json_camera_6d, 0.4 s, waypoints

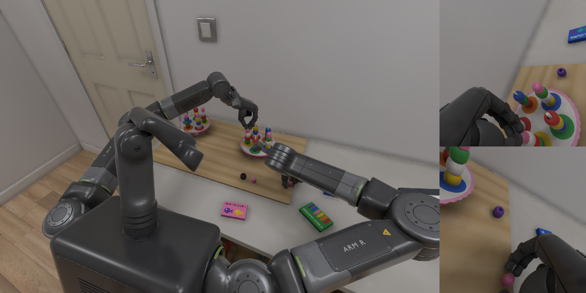R 251 129 787, 7 77 64, 77 -45 46, 26, tips 15 26 124, 24 67 125, 6 67 125, -10 40 66, -21 39 60. L 113 -82 882, 8 76 65, -93 29 -23, 0, tips 15 -41 123, 23 -53 125, 6 -54 124, -10 -40 63, -21 -39 56. Base. Camera 1403, -7 -77 -64
{"right": {"position": [0.251, 0.129, 0.787], "rotation": [-0.638, -0.459, 0.619, 0.767, -0.450, 0.457], "gripper": 0.026, "thumb": [0.015, 0.026, 0.124], "index": [0.024, 0.067, 0.125], "middle": [0.006, 0.067, 0.125], "ring": [-0.010, 0.040, 0.066], "little": [-0.021, 0.039, 0.060]}, "left": {"position": [0.113, -0.082, 0.882], "rotation": [0.368, 0.580, -0.727, -0.927, 0.295, -0.233], "gripper": 0.000, "thumb": [0.015, -0.041, 0.123], "index": [0.023, -0.053, 0.125], "middle": [0.006, -0.054, 0.124], "ring": [-0.010, -0.040, 0.063], "little": [-0.021, -0.039, 0.056]}, "base": [0.000, 0.000, 0.000]}

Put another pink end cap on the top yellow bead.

{"right": {"position": [0.252, 0.129, 0.788], "rotation": [-0.638, -0.459, 0.618, 0.767, -0.449, 0.459], "gripper": 0.025, "thumb": [0.016, 0.026, 0.123], "index": [0.024, 0.067, 0.125], "middle": [0.007, 0.067, 0.125], "ring": [-0.010, 0.040, 0.066], "little": [-0.022, 0.039, 0.059]}, "left": {"position": [0.114, -0.068, 0.894], "rotation": [0.366, 0.573, -0.734, -0.928, 0.282, -0.243], "gripper": 0.000, "thumb": [0.015, -0.043, 0.122], "index": [0.023, -0.052, 0.125], "middle": [0.006, -0.055, 0.125], "ring": [-0.010, -0.041, 0.060], "little": [-0.021, -0.040, 0.055]}, "base": [0.000, 0.000, 0.000]}
